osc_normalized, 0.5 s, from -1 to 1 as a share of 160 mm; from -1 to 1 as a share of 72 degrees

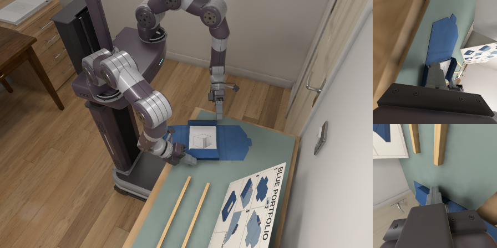R 415 -220 33, 74 26 -62, -58 -21 -79, 0. L 448 30 56, 33 -72 -62, 25 -56 79, 0. Base. Camera 623 -752 1012, -25 57 -79, 93 38 -2

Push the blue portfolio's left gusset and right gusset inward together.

[-0.156, -0.068, 0.083, 0.000, 0.000, 0.021, 1.00, -0.096, -0.239, 0.056, 0.001, -0.001, -0.006, 1.00, 0.000, 0.000, 0.000]
